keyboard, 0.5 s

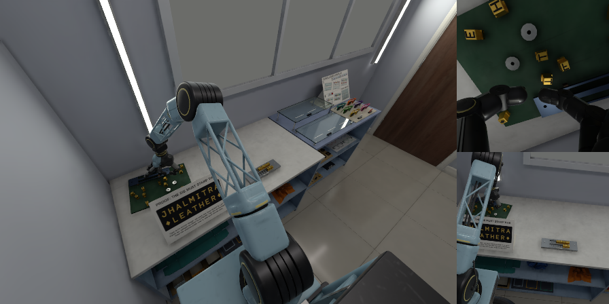R -371 867 714, -2 100 0, -100 -2 -2, 15, tips 0 -20 158, 30 125 157, 0 18 160, -30 124 157. Base. Camera 1731, 0 69 72, 100 0 0

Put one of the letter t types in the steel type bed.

> a24 f9 s2 q2
